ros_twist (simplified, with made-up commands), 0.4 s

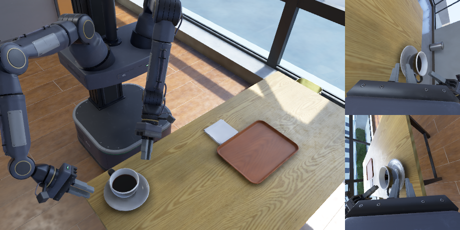R 516 -463 72, 49 60 -63, -10 -68 -73, 15. L 520 -226 74, 53 -57 -63, 4 -72 69, 16. Camera 1068 -629 945, -52 50 -69, 66 75 5

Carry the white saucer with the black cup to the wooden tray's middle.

right_twist: {linear: {x: 0.001, y: 0.003, z: -0.005}, angular: {x: 0.01, y: -0.01, z: 0.01}}
right_gripper: {position: 0.015}
left_twist: {linear: {x: 0.003, y: -0.004, z: -0.008}, angular: {x: -0.02, y: -0.01, z: 0.01}}
left_gripper: {position: 0.016}
